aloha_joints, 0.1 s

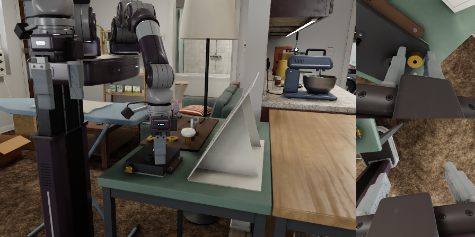R joints 66 12 21 117 1 31 -67, 190 -477 248, 1 1 -100, 0 -100 -1, 94. L joints -59 73 15 47 1 45 78, 336 -271 52, 0 -1 -100, 34 -94 1, 33. Torso joints 872. Base. Camera 532 -983 352, -19 95 -25, 98 20 1
[-1.027, 1.268, 0.257, 0.813, 0.010, 0.790, 1.370, 0.35, 1.156, 0.211, 0.360, 2.041, 0.021, 0.535, -1.175, 1.00, 0.872, 0.000, 0.000, 0.000]

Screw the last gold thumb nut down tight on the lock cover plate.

[-1.032, 1.272, 0.253, 0.810, 0.015, 0.798, 1.843, 0.35, 1.161, 0.211, 0.360, 2.041, 0.023, 0.535, -1.181, 1.00, 0.872, 0.000, 0.000, -0.001]
